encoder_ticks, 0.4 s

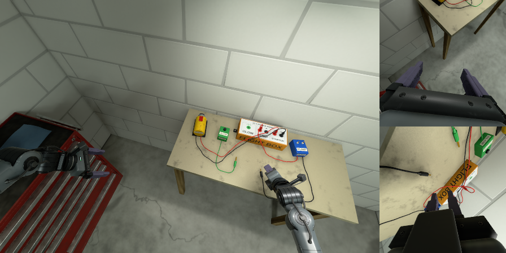R joints -25 7 20 106 -6 -37 -115, 405 -465 120, 68 -29 -67, 72 45 53, 26. L joints 79 49 -103 73 -43 24 -143, 588 277 230, 16 -54 -82, -98 -16 -9, 94. Torso joints 759. Base. Camera 229 -18 920, 54 -14 -83, -25 -97 0
1760,2128,2278,3259,1984,1628,738,26,2942,2611,871,2880,1563,2327,426,94,759,0,0,2048

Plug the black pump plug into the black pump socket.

1687,2211,2178,3231,2080,1726,465,26,2942,2611,871,2881,1563,2326,426,94,759,0,0,2048
